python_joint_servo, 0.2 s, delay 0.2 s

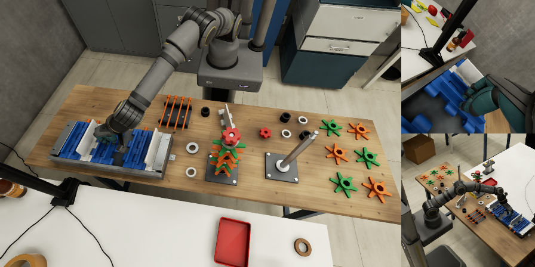R joints 16 57 -16 58 -32 53 85, 556 -341 58, 0 -9 -100, -2 -100 9, 2, tips 13 32 104, 19 46 106, 3 47 105. Torso joints 495. Base. Camera 818 16 652, -50 -8 -86, -15 99 0
arm.servo_j([0.275, 0.999, -0.281, 1.019, -0.566, 0.923, 1.491])
arm.gripper.move(0.002)
arm.move_thumb(0.013, 0.032, 0.104)
arm.move_index(0.019, 0.046, 0.106)
arm.move_middle(0.003, 0.047, 0.105)
torso.move(0.495)
base.move(0.000, 0.000, 0.000)

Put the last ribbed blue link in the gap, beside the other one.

arm.servo_j([0.275, 0.996, -0.281, 1.018, -0.566, 0.925, 1.489])
arm.gripper.move(0.007)
arm.move_thumb(0.013, 0.029, 0.104)
arm.move_index(0.019, 0.049, 0.106)
arm.move_middle(0.004, 0.050, 0.106)
